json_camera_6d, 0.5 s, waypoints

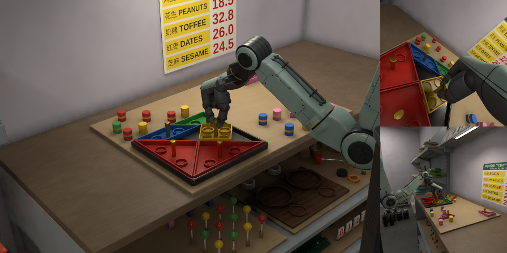R 73 -18 1431, 2 88 48, -59 -37 71, 3, tips 20 40 149, 21 70 150, 8 53 78, -13 51 69. Base. Camera 726, -4 -89 -46
{"arm": {"position": [0.073, -0.018, 1.431], "rotation": [-0.804, 0.301, -0.513, -0.595, -0.373, 0.712], "gripper": 0.003, "thumb": [0.020, 0.040, 0.149], "index": [0.021, 0.070, 0.150], "middle": [0.008, 0.053, 0.078], "ring": [-0.013, 0.051, 0.069]}, "base": [0.000, 0.000, 0.000]}

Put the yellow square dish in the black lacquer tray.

{"arm": {"position": [0.073, -0.013, 1.434], "rotation": [-0.804, 0.301, -0.513, -0.595, -0.374, 0.712], "gripper": 0.005, "thumb": [0.020, 0.039, 0.149], "index": [0.022, 0.071, 0.150], "middle": [0.008, 0.053, 0.078], "ring": [-0.013, 0.050, 0.069]}, "base": [0.000, 0.000, 0.000]}
